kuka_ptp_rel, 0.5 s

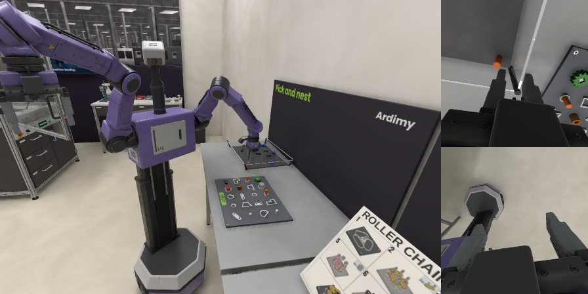R joints 157 -14 -72 77 78 -136 -11, 349 -472 1369, 0 0 -100, 0 -100 0, 94. L joints 140 -10 -45 126 68 -54 -6, 335 435 959, -2 -6 -100, 86 -51 1, 28. Torso joints 778. Base. Camera 995 -501 1515, -65 65 -39, 70 71 1

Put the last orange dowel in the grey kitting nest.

R: PTP_REL {A1 0.06, A2 -0.08, A3 -0.15, A4 0.26, A5 -0.10, A6 0.15, A7 -0.32}
L: PTP_REL {A1 -0.09, A2 1.94, A3 -0.86, A4 1.52, A5 1.38, A6 3.06, A7 -5.33}
